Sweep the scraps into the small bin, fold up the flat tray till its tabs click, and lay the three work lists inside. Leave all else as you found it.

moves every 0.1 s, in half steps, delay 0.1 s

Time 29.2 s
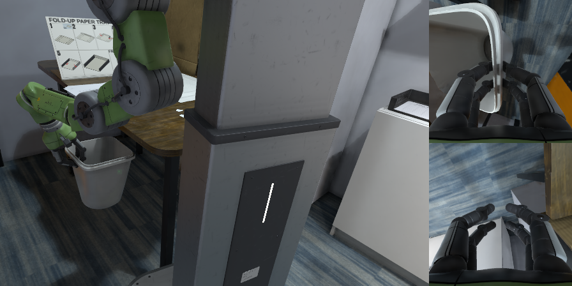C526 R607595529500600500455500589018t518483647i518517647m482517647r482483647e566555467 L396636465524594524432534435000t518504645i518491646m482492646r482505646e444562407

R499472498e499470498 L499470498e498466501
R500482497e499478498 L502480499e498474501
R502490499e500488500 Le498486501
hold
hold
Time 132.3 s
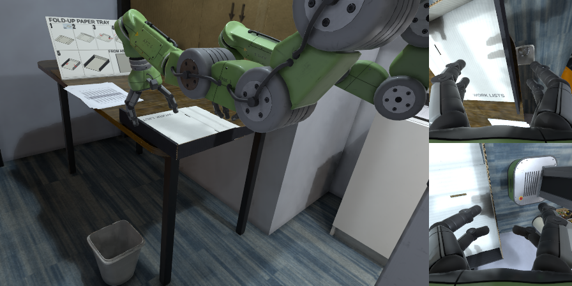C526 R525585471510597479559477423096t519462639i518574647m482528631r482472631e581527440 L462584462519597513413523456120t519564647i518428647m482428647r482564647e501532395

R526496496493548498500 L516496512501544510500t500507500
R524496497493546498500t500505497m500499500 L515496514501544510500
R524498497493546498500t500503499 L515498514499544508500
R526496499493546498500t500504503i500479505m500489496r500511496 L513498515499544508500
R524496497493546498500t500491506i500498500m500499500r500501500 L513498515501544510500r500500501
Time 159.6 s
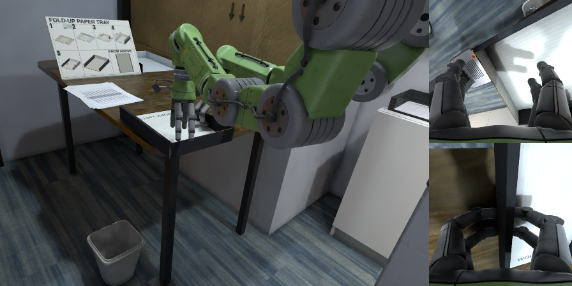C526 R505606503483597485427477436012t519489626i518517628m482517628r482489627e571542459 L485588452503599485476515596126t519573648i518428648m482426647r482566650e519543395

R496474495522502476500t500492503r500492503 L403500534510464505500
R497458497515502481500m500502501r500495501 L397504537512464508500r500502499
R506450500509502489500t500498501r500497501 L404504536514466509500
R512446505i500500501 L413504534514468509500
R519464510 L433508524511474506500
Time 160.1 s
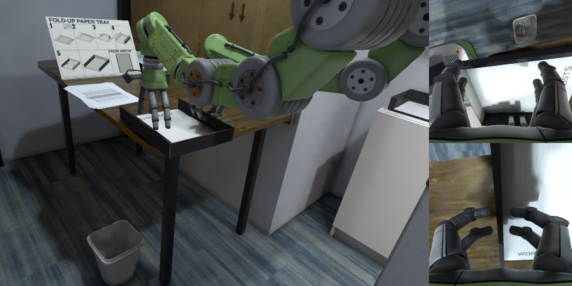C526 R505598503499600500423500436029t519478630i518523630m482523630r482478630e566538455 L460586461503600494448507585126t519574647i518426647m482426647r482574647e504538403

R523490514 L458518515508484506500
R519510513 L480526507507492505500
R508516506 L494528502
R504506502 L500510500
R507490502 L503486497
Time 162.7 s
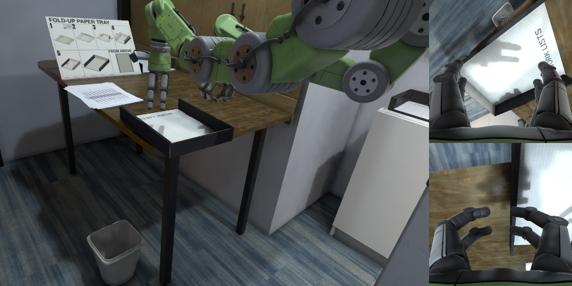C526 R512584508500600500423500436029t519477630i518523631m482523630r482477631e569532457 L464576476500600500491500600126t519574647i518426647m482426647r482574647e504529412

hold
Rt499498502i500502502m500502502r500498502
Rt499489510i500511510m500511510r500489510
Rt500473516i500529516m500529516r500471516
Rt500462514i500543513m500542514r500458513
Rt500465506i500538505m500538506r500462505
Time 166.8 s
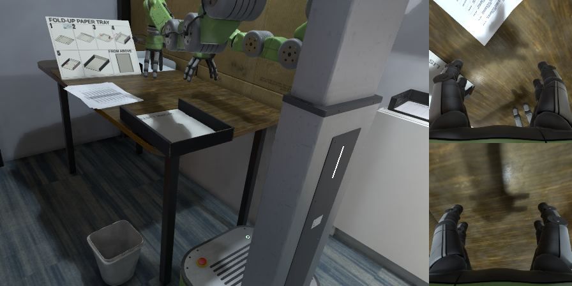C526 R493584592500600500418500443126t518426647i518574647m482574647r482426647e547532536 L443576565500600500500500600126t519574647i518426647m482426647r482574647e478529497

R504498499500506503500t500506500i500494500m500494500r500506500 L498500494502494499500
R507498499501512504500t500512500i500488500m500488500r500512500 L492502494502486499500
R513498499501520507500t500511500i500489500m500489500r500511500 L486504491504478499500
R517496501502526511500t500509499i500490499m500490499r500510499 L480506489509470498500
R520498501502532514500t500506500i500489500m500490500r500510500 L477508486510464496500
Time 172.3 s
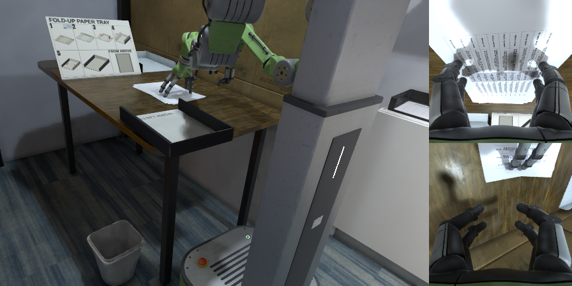C526 R513582597466587536440450562055t518464646i518536646m482535647r482465647e575550512 L468602587477594524428500430126t519574646i518426646m482426647r482574647e497541497

L547502502497500497500t500499501
L524502500
hold
hold
Li500500499
hold
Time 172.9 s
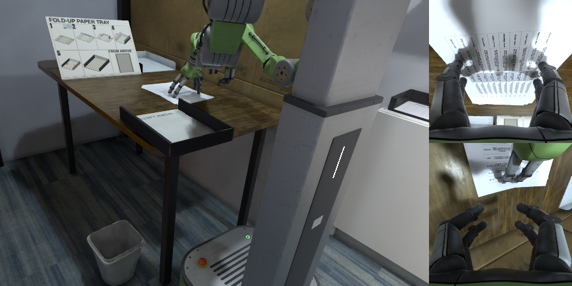C526 R513582597465587536440450562055t518464646i518536646m482535647r482465647e575550512 L476602588478595522429500430126t518574647i518426647m482426647r482574647e502540498

hold
B498500500
B491499500
L500502494 B480498500
R503494495501500502500 Lt501499500 B469497500
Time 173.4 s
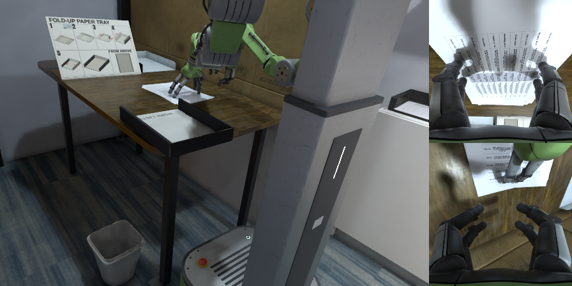C526 R514583596466587536440451562055t518464646i518536646m482536647r482465647e576550511 L477602588478595522428500430126t518574647i518426646m482426647r482574647e503540497

B460496500
B452495500
B445495500
B439495500
B435494500
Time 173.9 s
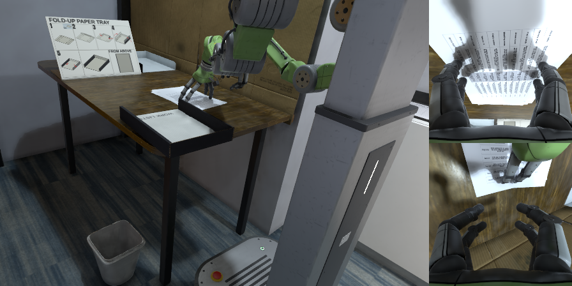C526 R530582580465587536440450562055t518464646i518536646m482536647r482465647e592550495 L493602571478595522428500430126t518574647i518426646m482426647r482574647e518540481

Lt501500500 B433493500
R500498497 B432493500
Li500501501 B432494500
B434494500
B439494500
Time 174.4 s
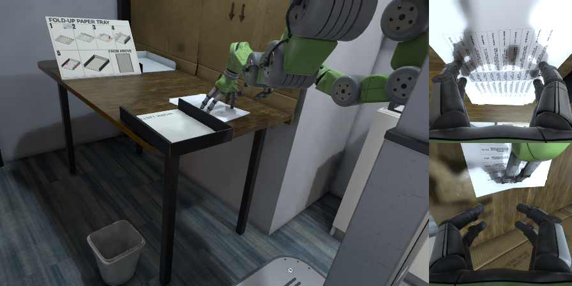C526 R555582554465587536440450562055t518464646i518536646m482536647r482465647e617550470 L518602546478595522428500430126t519574646i518426646m482426647r482574647e543540455

B445495500
B452496500
Li500501500 B460496500
B470497500
B480498500
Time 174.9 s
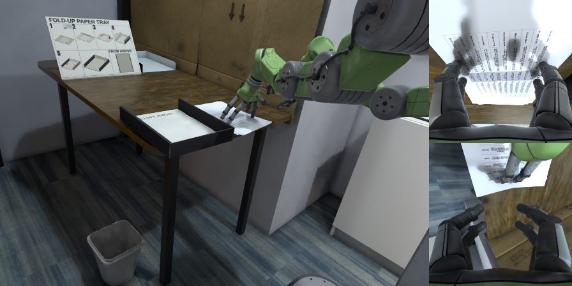C526 R575582534465586536440450562055t518464646i518536646m482536647r482465647e637550450 L538602525478595522428500430126t519574646i518426647m482426647r482574647e563540435

B490499500
hold
hold
hold
Lt499499501
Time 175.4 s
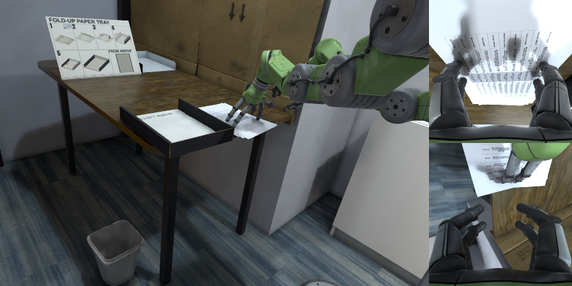C526 R578582530465587536440450562055t518464646i518536646m482536647r482465647e641550446 L542602522478595522428500430126t519574646i518426647m482426647r482574647e567540431

hold
hold
hold
R494504487504500505500 L499482498
R486512472509500508500 L500460497
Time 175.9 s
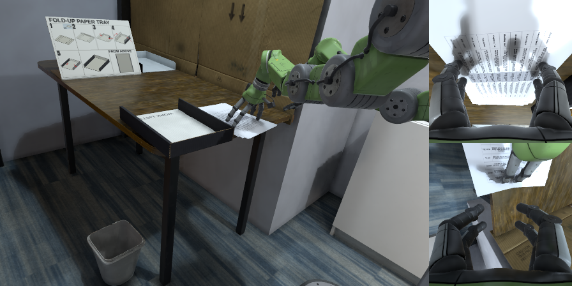C526 R578582530465586536440449562055t518464646i518536646m482536647r482465647e641551444 L542602521478595522429500430126t518574647i518426647m482426647r482574647e567540431

R478524450513500512500 L500430497
R472530434519500518500 L496410493
R463542418525500523500 L476394473t500500499i500499500
R457552408529500528500 L450396448500502500500
R461566409532500531500 L420432421501504502500
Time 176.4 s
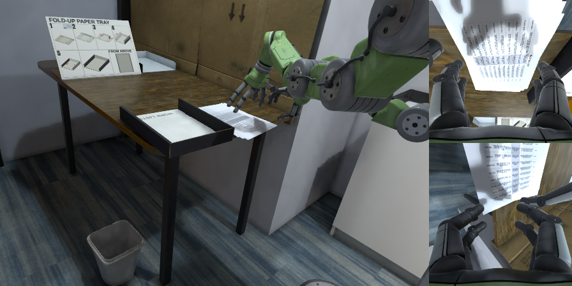C526 R572589517454575548448434554055t518464646i518536646m482536647r482464647e650558430 L540584519478595523428500430126t518573647i518426647m482426647r482574647e566537430

R467574423532500531500 L399474399501504502500t500501500
R470572444528500526500 L389498387501506502500i500501500
R471560467522498523500 L388502386501506502500
R469538495514498517500 L390504386500506503500
R468518518508498509500e490510506 L390504386500504503500e462534438
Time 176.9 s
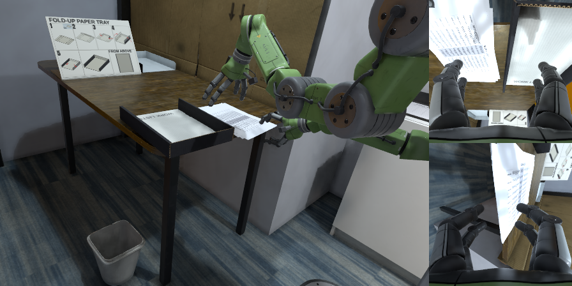C526 R562605501440548564466413535056t518464646i518536646m482536647r482464647e664567419 L515575494478594526425501434126t518574647i518426647m482426647r482574647e556545412

R467504529e463510522 L390502386500504503500e477518467
R468502530501500502500e478504514 L389502387501504502500e461520443
R470500529501500502500e466506522 L390502386503506503500e477508470
R477502525501500502500 L392502385503506503500
R486500515 L393502386503506503500
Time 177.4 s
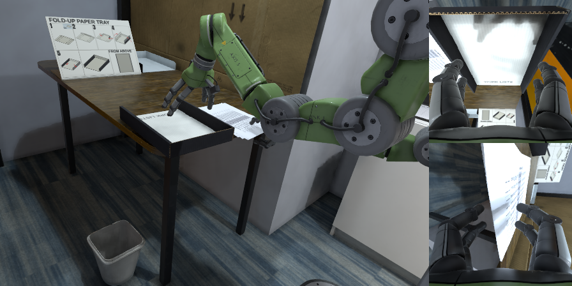C526 R553608508437543565470410531056t518464646i518536646m482536647r482464647e655570425 L483576462478593529421501439126t518574647i518426647m482426647r482574647e545552393

L393502389503504503500
L396502392501504504500
L401500395501504504500
L414502408501504502500
L429500424501504502500
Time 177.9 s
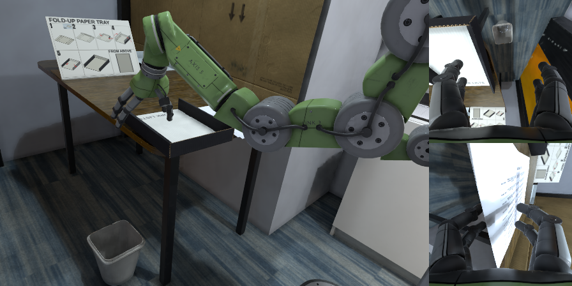C526 R552608509437543565470410531056t518464646i518536646m482536647r482464647e654570425 L457577436478592533418501442126t518574647i518426647m482426647r482574647e535551384

L450498445
L469498464500500503500
L486498483
L498498494
hold
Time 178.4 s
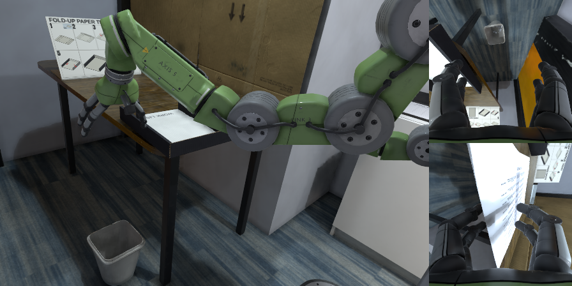C526 R552608509437543565470410531056t518464646i518536646m482536647r482464647e654570425 L444578423478591534417501444126t518574647i518426647m482426647r482574647e527548379

hold
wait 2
R503500500 L503498503
R503500503 L504498505
hold
R503498500
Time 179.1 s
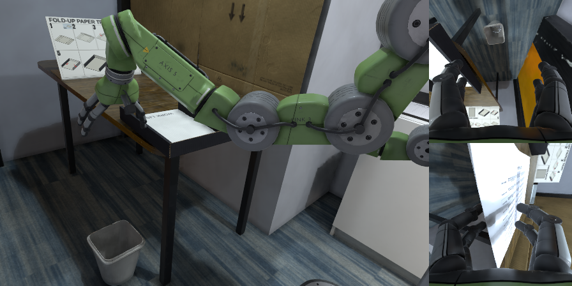C526 R552608510437543565470410531056t518464646i518536646m482536647r482464647e654570425 L444578423478591534417500444126t518574647i518426647m482426647r482574647e527548380

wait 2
Rt500505500i500495500m500495500r500505500
R502496499
Rt500505500i500495500m500495500r500505500
R503496500t500505500i500495500m500495500r500505500
R503496500t500505500i500495500m500495500r500505500
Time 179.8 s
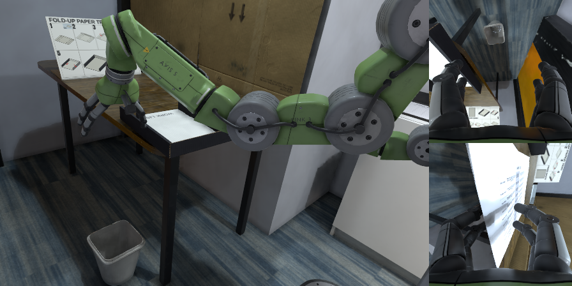C526 R552608509437543565470410531046t518469646i518531647m482531647r482469647e654570425 L444578423478591534417500444126t518574647i518426647m482426647r482574647e527548380

Rt500505500i500495500m500495500r500505500
R502496499t500505500i500495500m500495500r500505500
Rt500505500i500495500m500495500r500505500
R500496500t500505500i500495500m500495500r500505500
R501496502t500505500i500495500m500495500r500505500
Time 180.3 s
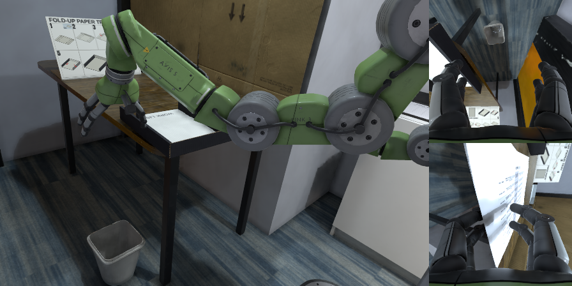C526 R552607509437543565470410531030t518478646i518524647m482523647r482477647e654570425 L444578423478591534417500444126t518574647i518426647m482426647r482574647e527548380

R503494500t500505500i500495500m500495500r500505500
Rt500505500i500495500m500495500r500505500
R502496499t500505500i500495500m500495500r500505500
Rt500504500i500495500m500495500r500505500
R503496500t500504500i500495500m500495500r500505500
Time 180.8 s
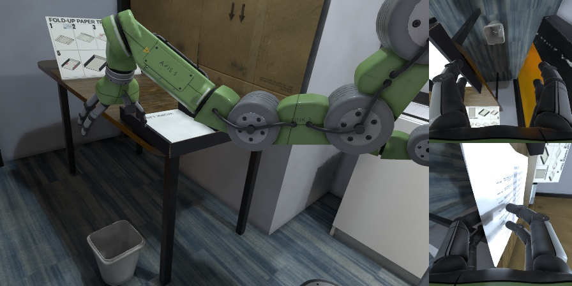C526 R552606509437543565470410531015t518486646i518516647m482516647r482484647e654570425 L444578423478591534417500444126t518574647i518426647m482426647r482574647e527548380

R503496500t500504500i500495500m500495500r500505500
R502496499t500504500i500495500m500495500r500505500
R502496499t500505500i500495500m500495500r500505500
Rt500505500i500495500m500495500r500505500
R503494500t500505500i500495500m500495500r500505500
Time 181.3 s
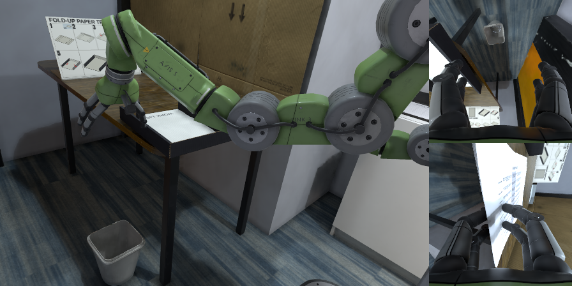C526 R552606509437543565470410531002t518492647i518510647m482510647r482491647e654569425 L444578423478591534417500444126t518574647i518426647m482426647r482574647e527548380

R500482503501500502500t500506500i500493500m500494500r500506500
R494466508t500506499i500492499m500492499r500507499
R488444513503500503500t500502499i500495498m500491498r500508499
R485422519504500505500t500515492i500477488m500477488r500521489
R480404523505500503500t500527483i500461474m500462474r500537475
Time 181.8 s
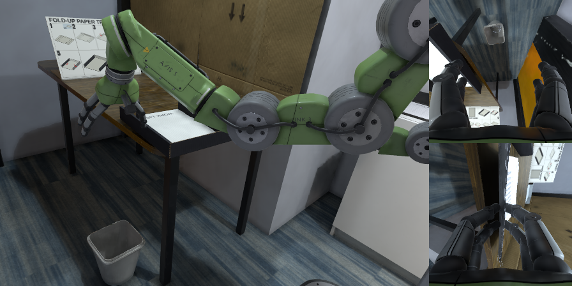C526 R550597512436541566472409529001t518493648i518510649m482509649r482493649e653568426 L444578423478591534417500444126t518574647i518426647m482426647r482574647e527548380

R474390525507500505500t500536475i500451460m500451459r500546460
R468384528505502506500i500451461m500452460r500546462
R464384529505502506500
R460388530505502506500
R455390531504502505500
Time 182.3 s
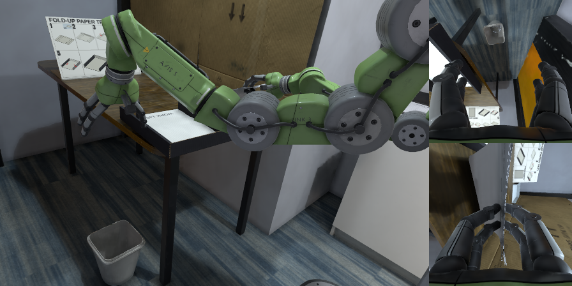C526 R541567519435534568476406525000t518494648i518509648m482508649r482494648e645564432 L444578423478591534417500444126t518574647i518426647m482426647r482574647e527548380

R450394530504504505500
R444394530507504505500
R437400525507504505500
R428408520504504505500
R413424504503504503500
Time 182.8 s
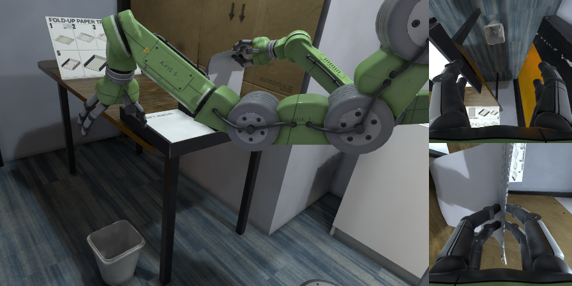C526 R525540527436528572481404521000t518494648i518509648m482508649r482494648e627554443 L444578423477591534417500444126t518574647i518426647m482426647r482574647e527548380

R400442489503504503500
R391468473
R388486460
R389498451501500502500
R389502448
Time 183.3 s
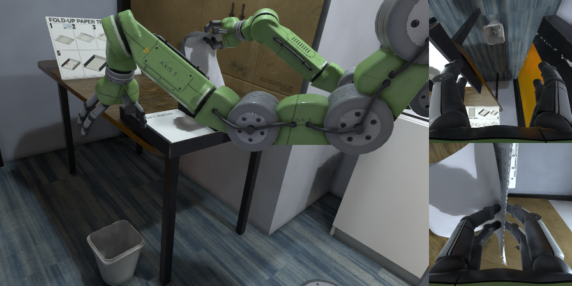C526 R497529522438527574483404520000t518494648i518509648m482508649r482494648e604541447 L444578423477591534417500444126t518574647i518426647m482426647r482574647e527548380

R390506450501500502500
R391506451
R403506455500500500500
R415504460
R440504470
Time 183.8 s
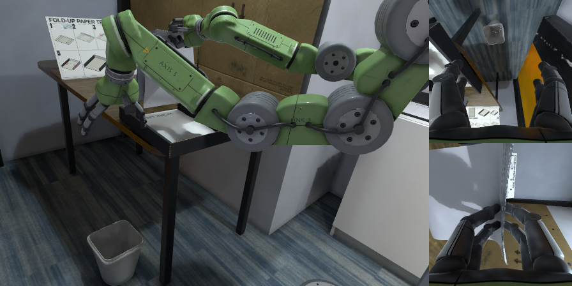C526 R468531510439526575483403520000t518494648i518509648m482508649r482494648e583526444 L444578423477591534417500444126t518574647i518426647m482426647r482574647e527548380

R463502479
R484504488
hold
hold
hold
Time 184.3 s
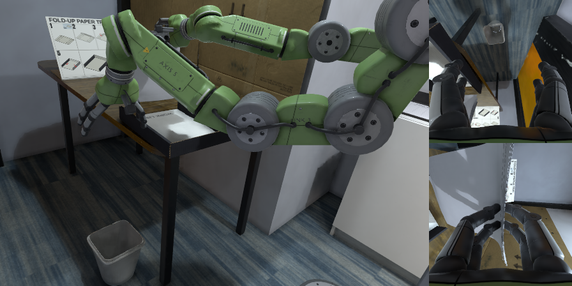C526 R460531507439526575483403520000t518494648i518509648m482508649r482494648e574514443 L444578423478591534417500444126t518574647i518426647m482426647r482574647e527548380

hold
hold
R507496499
R510496499
L503496500
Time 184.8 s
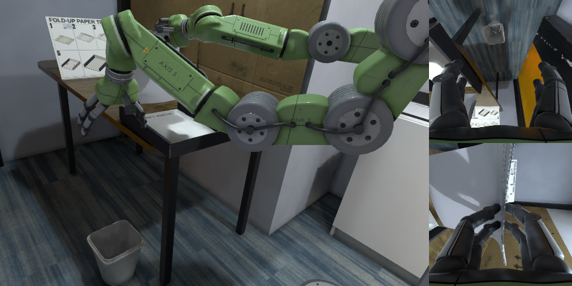C526 R460531507439526575483403520000t518494648i518509648m482508649r482494648e575514443 L444578423478591534417500444126t518574647i518426647m482426647r482574647e527548380

R507498499
hold
hold
hold
hold
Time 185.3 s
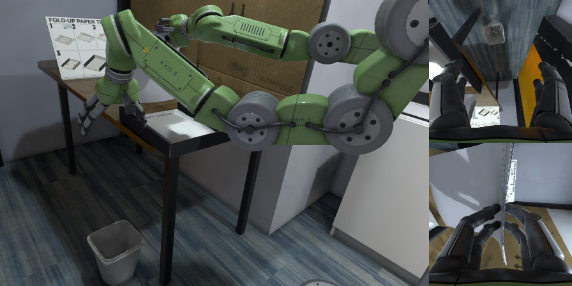C526 R461531506439526575483403520000t518494648i518509648m482508649r482494648e575515443 L444578423478591534417500444126t518574647i518426647m482426647r482574647e527548380

hold
hold
hold
hold
hold
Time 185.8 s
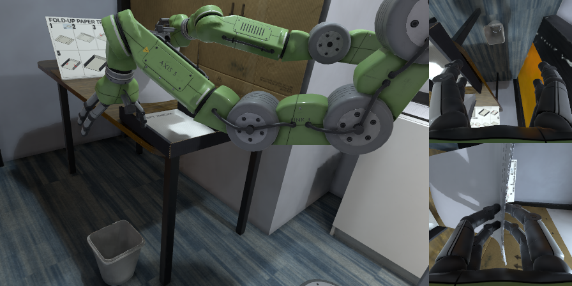C526 R461531507439526575483403520000t518494648i518509648m482508649r482494648e575515443 L444578423478591534417500444126t518574647i518426647m482426647r482574647e527548380

hold
hold
hold
hold
hold
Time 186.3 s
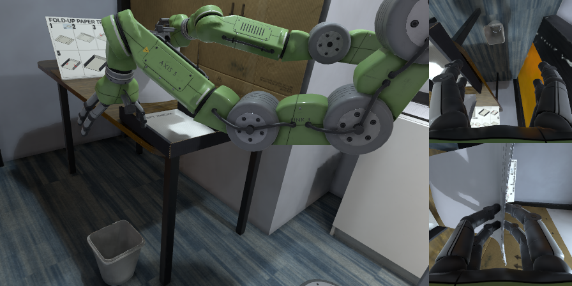C526 R461531507439526575483403520000t518494648i518509648m482508649r482494648e575515443 L444578423478591534417500444126t518574647i518426647m482426647r482574647e527548380

hold
hold
hold
hold
hold
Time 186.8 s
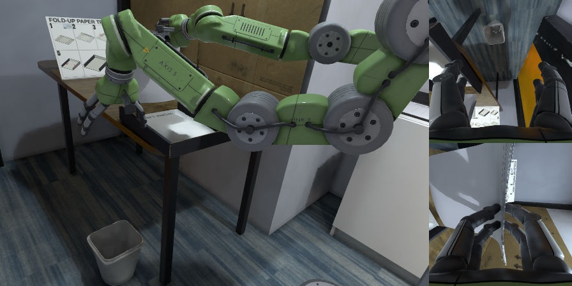C526 R461531507439526575483403520000t518494648i518509648m482508649r482494648e575515443 L444578423478591534417500444126t518574647i518426647m482426647r482574647e527548380

R506512498499500498500e497488500 Le502492499
R507532496497500497500e498492501
R515554490496500495500
R523572480492500494500
R534566465489500491500
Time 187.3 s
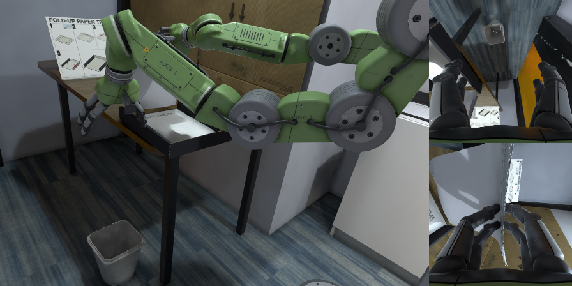C526 R462540505440530574480405522000t518494648i518509648m482508649r482494648e575516443 L444578423478591534417500444126t518574647i518426647m482426647r482574647e527547380

R546560452489500491500
R552558444488500489500
R553560446487500488500
R549560447484500488500
R548564448483502486500
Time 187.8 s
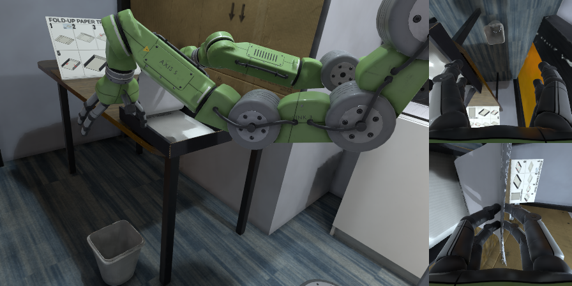C526 R473558492443544569471410533000t518494648i518509648m482508649r482494648e585531437 L444577423478591534417500444126t518574647i518426647m482426647r482574647e527547380

R545562451484502485500
R543564452483500483500
R540562457480500483500
R535562464480502483500
R529560469480502483500
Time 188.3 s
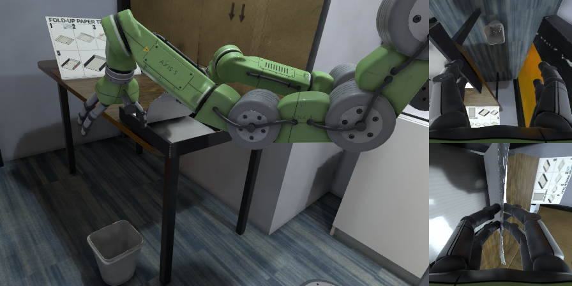C526 R484575479451562561459422547000t518494648i518509648m482508649r482494648e592538433 L444578423478591534417500444126t518574647i518426647m482426647r482574647e527547380

R525558473480500483500
R522556476480500483500
R521552479480500483500
R520544483483500486500
R515532487488500489500
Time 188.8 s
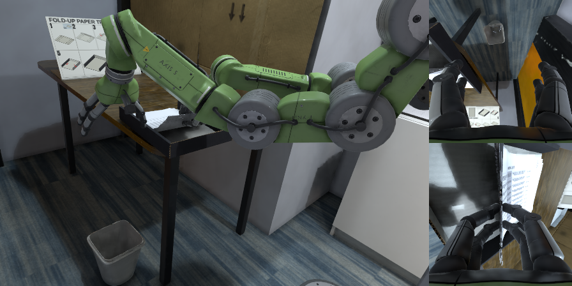C526 R490591473462578549449438560000t518493648i518509648m482508649r482494648e591537433 L444578423478591534417500444126t518574647i518426647m482426647r482574647e527547380

R508516493493500495500
hold
R504500499499500498500
hold
hold
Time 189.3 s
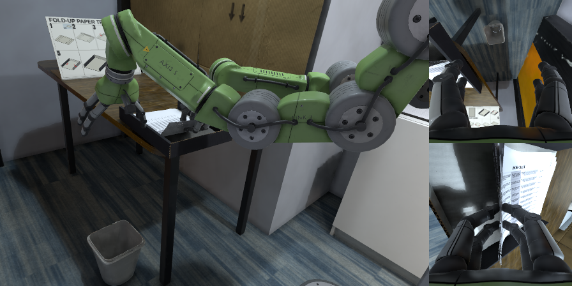C526 R491595471465582545447443562000t518493648i518509648m482508649r482494648e590536433 L444578423478591534417500444126t518574647i518426647m482426647r482574647e527547380

R503496500
hold
R501496502
hold
R500496500
hold
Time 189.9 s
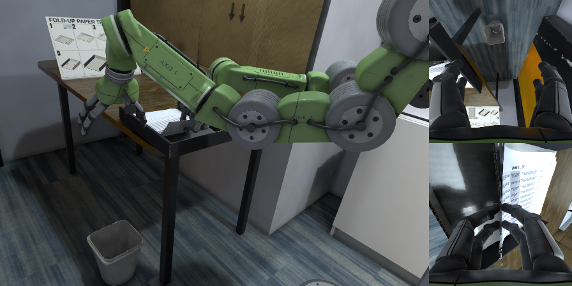C526 R491595471465582545447443562000t518493648i518509648m482508649r482494648e590536433 L444578423478591534417500444126t518574647i518426647m482426647r482574647e527547380

hold
hold
R503498500496500498500t500532479i500456467m500456466r500541467
R503498500493500495500t500514490i500476484m500476484r500521485
R504498502492500494500t500492498i500503497m500504496r500494497
R506500500491500492500t500484499i500514499m500515498r500484499
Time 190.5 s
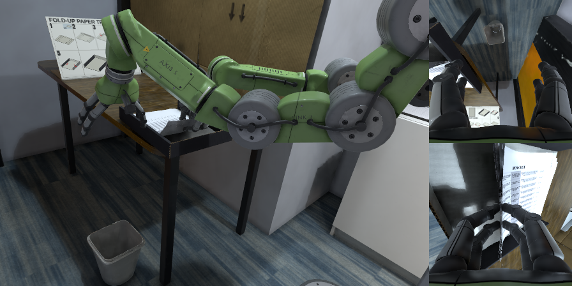C526 R491595471466583543446445563000t518493647i518509648m482508648r482493647e589534434 L444577423478591534417500444126t518574647i518426647m482426647r482574647e527547380

R504498499491500492500t500482501i500517500m500517500r500482501
R503498497492500494500t500489501i500514501
R504498499492500494500t500497500i500505500m500505500r500495500
R504494499492500494500t500501500e484488509 Le497498500
R504472499492500494500i500498500m500498500r500502500
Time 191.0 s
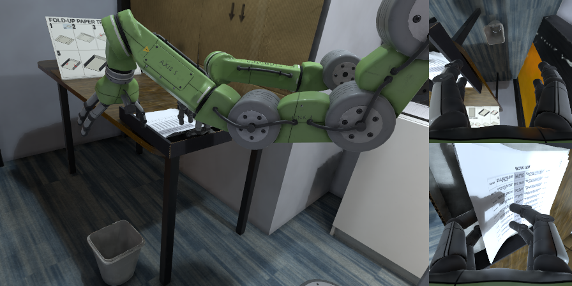C526 R491595471472589537442454567032t518476647i518524646m482524646r482476647e585530436 L444578423478591534417500444126t518574647i518426647m482426647r482574647e527547380

R506450498492500494500t500506498i500492498m500492498r500508498
R511422491492500494500t500510497i500485496m500486496r500515496e494468502 Le497496500
R520408480495500494500t500510497i500487496m500487496r500514496
R532410464t500505499i500494499m500494499r500506499
R545428451500500500500t500492502i500511503m500510503r500489503
